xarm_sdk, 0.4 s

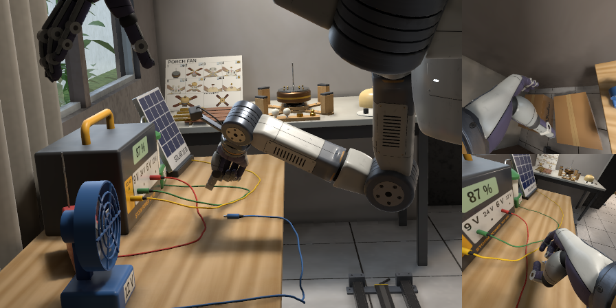R 247 -649 87, 36 -27 -90, -59 -80 0, 13, tips 17 27 106, 17 67 108, 6 43 74, -10 40 66, -21 39 60. L 611 -122 437, 0 0 -100, -100 0 0, 96, tips 15 12 123, 21 -106 124, 4 -106 125, -13 -107 122, -28 -104 102. Base. Camera 815 651 502, -42 -88 -23, -89 45 -7
right.set_servo_cartesian([247.3, -648.6, 87.1, 180.0, -26.5, -36.5])
right.set_gripper_position(119)
right.move_thumb(17.4, 26.6, 106.3)
right.move_index(17.3, 67.0, 108.1)
right.move_middle(6.2, 43.2, 74.0)
right.move_ring(-9.9, 40.5, 66.1)
right.move_little(-21.2, 39.4, 59.5)
left.set_servo_cartesian([610.5, -122.3, 436.8, 179.9, 0.0, -89.9])
left.set_gripper_position(850)
left.move_thumb(15.0, 12.0, 123.1)
left.move_index(21.1, -105.6, 124.2)
left.move_middle(4.0, -106.2, 125.3)
left.move_ring(-12.6, -106.9, 121.5)
left.move_little(-28.2, -104.4, 102.2)
base.move(0.0, 0.0, 0.0)

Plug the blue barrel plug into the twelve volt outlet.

right.set_servo_cartesian([175.0, -629.2, 60.2, 180.4, -26.8, -37.2])
right.set_gripper_position(120)
right.move_thumb(17.5, 26.5, 106.3)
right.move_index(17.3, 66.9, 108.0)
right.move_ring(-9.9, 40.5, 65.9)
right.move_little(-20.9, 39.4, 59.5)
left.set_servo_cartesian([610.3, -122.1, 437.2, 180.0, 0.0, -89.9])
